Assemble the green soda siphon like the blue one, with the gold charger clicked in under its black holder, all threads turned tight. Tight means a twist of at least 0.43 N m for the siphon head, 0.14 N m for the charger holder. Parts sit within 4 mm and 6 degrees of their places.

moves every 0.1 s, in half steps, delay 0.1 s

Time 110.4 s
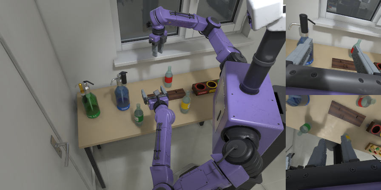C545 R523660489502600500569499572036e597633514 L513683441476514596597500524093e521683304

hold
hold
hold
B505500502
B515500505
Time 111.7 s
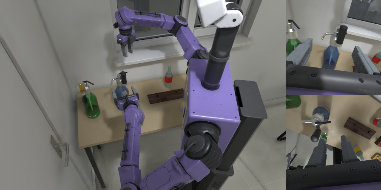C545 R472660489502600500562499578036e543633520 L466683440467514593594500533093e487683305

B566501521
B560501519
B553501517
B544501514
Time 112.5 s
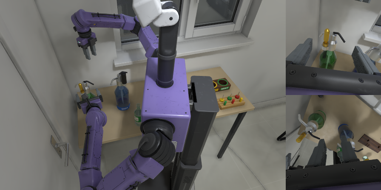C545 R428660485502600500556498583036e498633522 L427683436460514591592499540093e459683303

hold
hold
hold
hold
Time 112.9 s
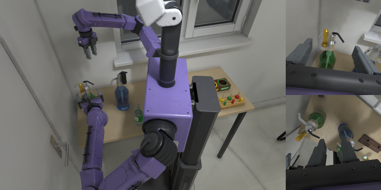C545 R429660485502600500556499583036e498633522 L428683435460514591592500540093e459683303

hold
hold
hold
R494516501500506500500
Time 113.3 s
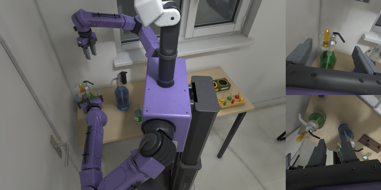C545 R429660485502600500556499583036e498633522 L428683436460514591592500540093e459683303

R483538505500514500514
R468572508500530500500
R457598512502546501500
R449624513502566501500
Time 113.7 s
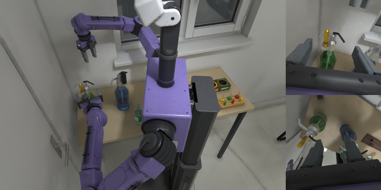C545 R424671486502600500570498572050e497636522 L428683436460514591592500540093e459683303

R442640516500584503500
R438648518500596503500e473538492
R436650516500604503500e469540488
R436650516502608504500e458544482
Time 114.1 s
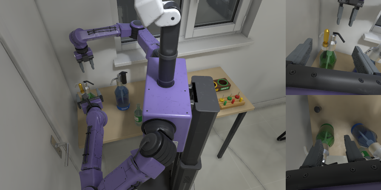C545 R416692489502600500594498534050e492641520 L428683436460514591592500540093e459683303

R436650516502608504500
R436652516502606504500
R436652516500600503500
R442640516500584503500
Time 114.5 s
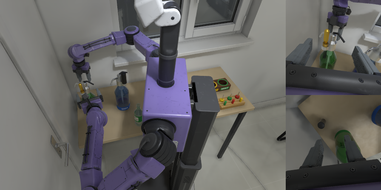C545 R405716491501600500597499475050e484648516 L428683436460514591592500540093e459683303

R448622515500566503500e452546460
R460594512500546503500e463542466
R472566506500530503500
R485536503
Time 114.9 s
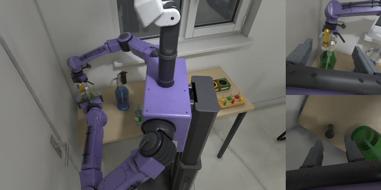C545 R398734493501600500585499447050e477655510 L428683436460514591592500540093e459683303

hold
R497504500
hold
hold
R497520500
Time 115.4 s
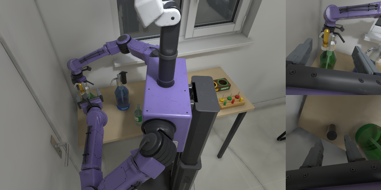C545 R397736494500600500583500444050e476655509 L428683436460514591592500540093e459683303

R493542502
R493566502
R493576502
R497568500
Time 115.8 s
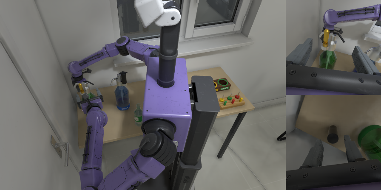C545 R396744494500600500583500444050e474659506 L428683436460514591592500540093e459683303

R499552502
R500530500
hold
hold
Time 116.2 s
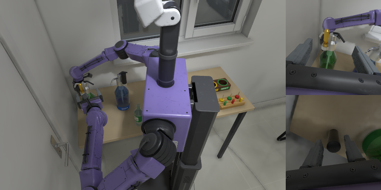C545 R396751494500600500583500444050e472662504 L428683436460514591592500540093e459683303

R501502498500502500460
R501500498500502500460
R501500498500500500460
R500500500500500500490
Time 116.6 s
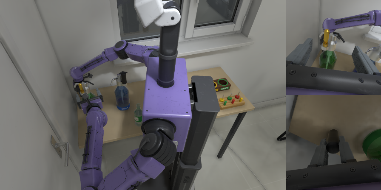C545 R396751494500600500583500444029e472662504 L428683436460514591592500540093e459683303

R500500500500500500490
R500500500500500500490
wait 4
R500480500e507498508 L496514505
R500456500 L493532512500502500500
R502418497 L486558525500506500500
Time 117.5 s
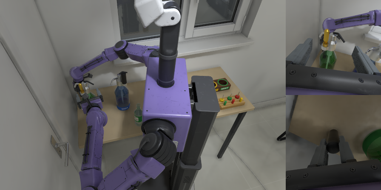C545 R396750494500600500583500444029e473661505 L428684436460514591592500540093e459684303

R508386493500498500500 L481580534500508500500
R511356489500490500500e527440537 L477602543500512500500
R515340484501476498500e530438533 L475616549500514500500
R518330481500456497500e525440527 L476614547500514500500
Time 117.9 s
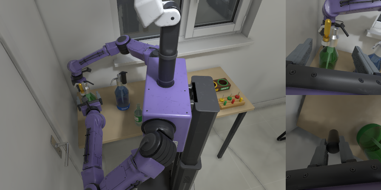C545 R397732493499600500584501446029e477652511 L424697442465514593593500536093e460689310

R519326479500438497500e524442521 L478600541500512500500
R520324480500422497500e519442515 L484576530
R521324476501412498500e515446510 L488554521
R523324470501402498500e510448503 L494530511500502500500
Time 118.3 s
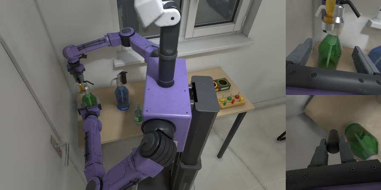C545 R400700489500600500599500483029e481643514 L421714449471514595596500530093e462694317

R527326463501398498500e507448498
R532334449501396498500e499448492
R540348430501398498500
R549380401500402497500 L500500500
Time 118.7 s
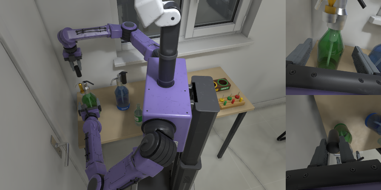C545 R404676483500600500595500532029e481635513 L420715449471514595596500529093e462695318

R558418378500410497500
R554462367498424499500e479482478
R543494374498440499500e471498475
R522516400498458499500
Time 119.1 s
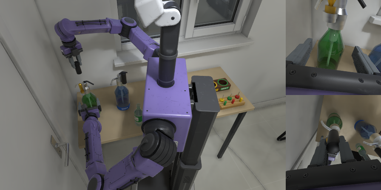C545 R413664465500600501569500573029e479630510 L420715449471514595596500529093e462695318

R505524432498472499500
R496518464
R495512483
hold
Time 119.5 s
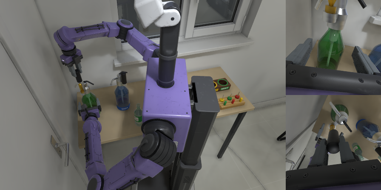C545 R414667454500600500557500582029e475632507 L420715449471514595596500529093e462695318

hold
hold
hold
L493504515
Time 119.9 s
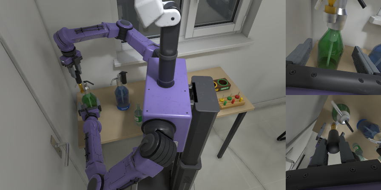C545 R414667453500600500556500583029e475632507 L420715449471514595596500529093e462695318

L488506534
L480510561
L474512579
L473512583
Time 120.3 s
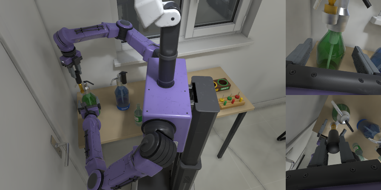C545 R414667453500600500556500583029e475632507 L417717457471513595596500529093e460695327

L476512576
L483510558
R501498498 L488506541
L494502523
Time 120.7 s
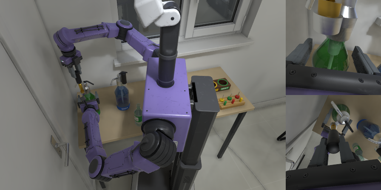C545 R414667453500600500556500583029e475632507 L414718468472514595596500529093e460694339

L497500510
hold
L500500500499500502460
L500500500499500502460
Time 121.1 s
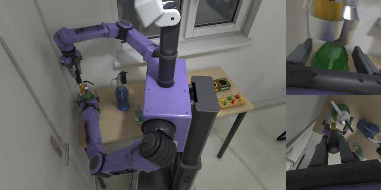C545 R414667453500600500556500583029e475632507 L414719469471514595596500529093e460694341

L500500500500500500460
L500500500500500500490
L500500500498500499490
L500500500498500499490
hold
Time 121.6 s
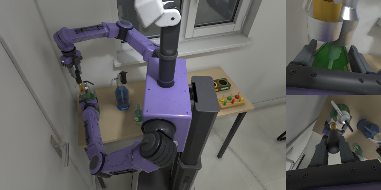C545 R414667453500600500556500583029e475632507 L414718469471514595596500529074e459693341

L500502500500500500500
hold
hold
hold
hold
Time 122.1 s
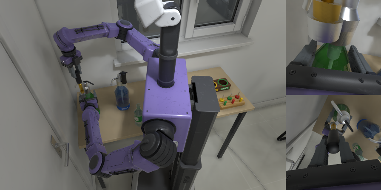C545 R414667453500600500556500583029e475632507 L414718469471514595596500529074e459694341

hold
R500510500
R498522499
R498540499
R500552500
R500558500
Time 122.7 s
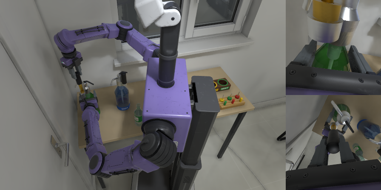C545 R414671453500600500556500583029e475634508 L414718469471514595596500529074e459694341

R500560500499500502500
R500552500e501530506
R500544500e502530507
R501526498
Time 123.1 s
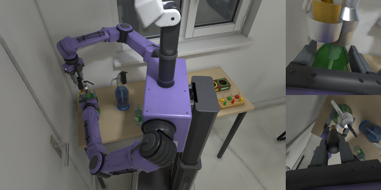C545 R414680453500600499556501583029e475639509 L414718469471514595596500529074e459694341

hold
R500504500
hold
hold
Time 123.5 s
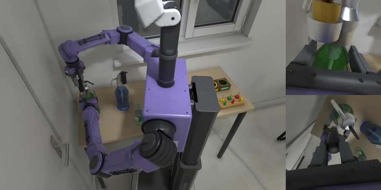C545 R414683453500600499556501583029e475640509 L414718469471514595596500529073e459693341

hold
R500502500
R500506500
R500512500
R500514500
R499514502
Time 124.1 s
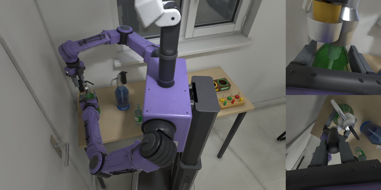C545 R414684453500600499556501583029e475641509 L414718469471514595596500529073e459693341

R500500500 L500500500
hold
hold
hold
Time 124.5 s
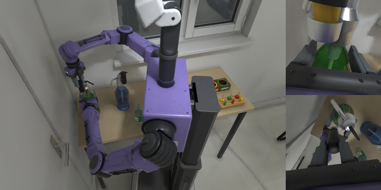C545 R414684453500600499556501583029e475641509 L414718469471514595596500529073e459693341

hold
hold
R499502502500510500500
R499506502500524500500
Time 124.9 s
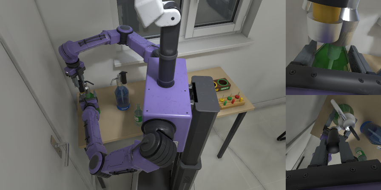C545 R414684453500600499556501583029e475641509 L414718469471514595596500529073e459693341

R499508502500538500500
R500510500500548500500
R500510500501554498500
R500502500500552500500e502494501
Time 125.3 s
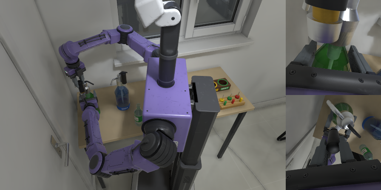C545 R414685453500600499572501569029e476639509 L414718469471514595596500529073e459693341

R500502500500538500500
hold
hold
hold
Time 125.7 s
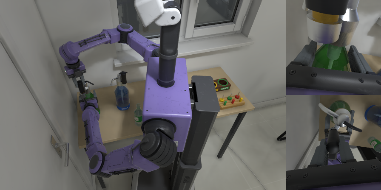C545 R414685453499600499585501553029e476639509 L414718469471514595596500529073e460693341

hold
R498504499500544500500
R498504499500586500500
R498504499500622500500e502474497
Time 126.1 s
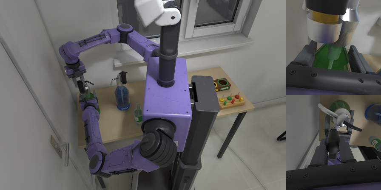C545 R414685453499600500590501544029e476637509 L414718469471514595596500529073e460693341

R498504499500634500500
R498504499498638499500
R498504499498640499500e504470495
R498504499498640499500
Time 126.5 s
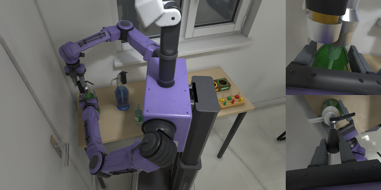C545 R414685453499600500593501463029e477632509 L414718469471514595596500529073e459693341

R498504499498640499500e504474495
R498504499498640499500
R498504499498640499500
R498504499497640500500e506466492
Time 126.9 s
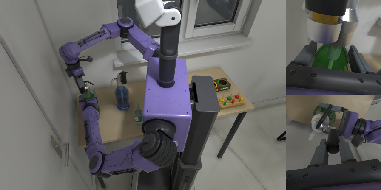C545 R414685453499600500549501413029e477627508 L414718469471514595596500529073e459693341

R498504499497640500500e506470492
R498504499497640500500
R498504499497640500500e505472491
R498504499497640500500
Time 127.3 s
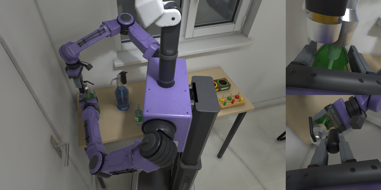C545 R414685453499600500473500404029e478621506 L414718469471514595596500529073e459693341

R498504499497638500500
R498504499497638500500e505464484
R497504500499632502500
R497504500500596500500
